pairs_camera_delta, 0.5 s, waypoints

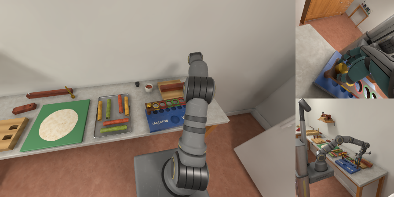R 281 -10 692, 1 65 76, 17 75 -64, 22, tips 7 20 104, 23 54 106, 3 55 105. Base. Head -10 50. Camera 630, 0 -64 -77

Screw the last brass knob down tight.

position x=+0 y=+0 z=+0 rotation rx=+0.1 ry=+0.0 rz=+0.0 grip=+12 thumb thumb_x=+4 thumb_y=-4 thumb_z=+0 index index_x=-5 index_y=+9 index_z=-1 middle middle_x=+0 middle_y=+7 middle_z=+0 | base forward=+0 left=+0 turn_left=+0.0 | head pan=+0.1 tilt=+0.0
